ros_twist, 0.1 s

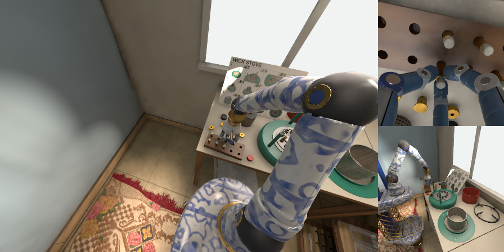R 430 100 859, 1 0 -100, 42 91 0, 8, tips 0 -12 146, 10 6 147, -10 5 147. Base. Camera -4 173 1519, 55 18 -81, 32 -95 0

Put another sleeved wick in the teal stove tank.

twist: {linear: {x: 0.067, y: -0.072, z: 0.109}, angular: {x: -0.01, y: 0.03, z: 0.00}}
gripper: {position: 0.000}
thumb: {thumb_x: 0.000, thumb_y: 0.000, thumb_z: 0.000}
index: {index_x: 0.000, index_y: 0.000, index_z: 0.000}
middle: {middle_x: 0.000, middle_y: 0.000, middle_z: 0.000}
cmd_vel: {linear: {x: 0.000, y: 0.000}, angular: {z: 0.00}}
